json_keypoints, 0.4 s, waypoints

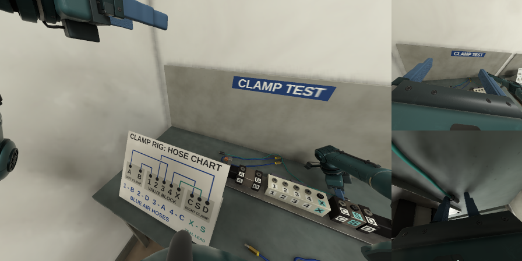R 359 -669 16, -43 -41 -81, 69 -72 0, 34. L 441 66 601, 67 -72 -18, -74 -68 -3, 110. Base. Camera 117 -8 579, 81 -7 -58, -9 -100 0
{"right": {"points": [410.8, -619.7, 112.3, 340.6, -649.0, 15.6, 378.1, -688.4, 15.6]}, "left": {"points": [361.0, 152.6, 623.1, 393.6, 22.2, 599.5, 489.2, 110.2, 603.2]}, "base": [0.0, 0.0, 0.000]}

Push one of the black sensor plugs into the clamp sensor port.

{"right": {"points": [407.4, -622.5, 111.5, 337.3, -651.8, 14.7, 374.7, -691.2, 14.8]}, "left": {"points": [361.1, 152.6, 623.3, 393.6, 22.1, 599.7, 489.2, 110.1, 603.4]}}
